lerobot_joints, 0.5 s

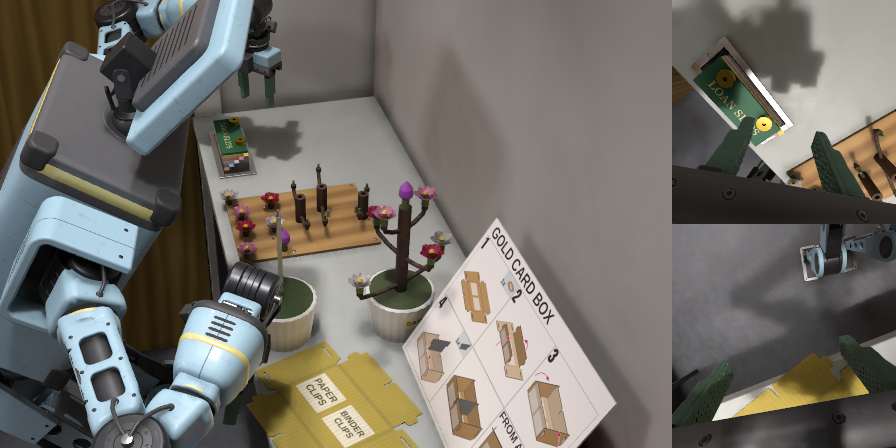R joints 93 74 -57 144 100 -103 70, 290 -296 79, -20 0 -98, 0 100 0, 110. L joints 112 102 -63 122 101 -102 -107, 328 500 163, 1 -1 -100, 78 -62 1, 60. Torso joints 326. Base. Camera 389 -1347 1183, 5 80 -60, 100 -6 0
{"right_j1.pos": 92.5, "right_j2.pos": 73.9, "right_j3.pos": -56.5, "right_j4.pos": 143.7, "right_j5.pos": 99.9, "right_j6.pos": -103.3, "right_j7.pos": 69.6, "right_grip.pos": 100, "left_j1.pos": 111.7, "left_j2.pos": 102.1, "left_j3.pos": -63.3, "left_j4.pos": 121.8, "left_j5.pos": 100.8, "left_j6.pos": -101.9, "left_j7.pos": -107.3, "left_grip.pos": 55, "t1.pos": 326.1, "forward.pos": 0.0, "left.pos": 0.0, "turn_left.pos": 0.0}

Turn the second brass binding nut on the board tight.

{"right_j1.pos": 92.5, "right_j2.pos": 73.9, "right_j3.pos": -56.5, "right_j4.pos": 143.7, "right_j5.pos": 99.9, "right_j6.pos": -103.3, "right_j7.pos": 69.7, "right_grip.pos": 100, "left_j1.pos": 111.7, "left_j2.pos": 101.3, "left_j3.pos": -62.8, "left_j4.pos": 121.0, "left_j5.pos": 100.6, "left_j6.pos": -102.8, "left_j7.pos": -107.3, "left_grip.pos": 55, "t1.pos": 326.1, "forward.pos": 0.0, "left.pos": 0.0, "turn_left.pos": 0.0}
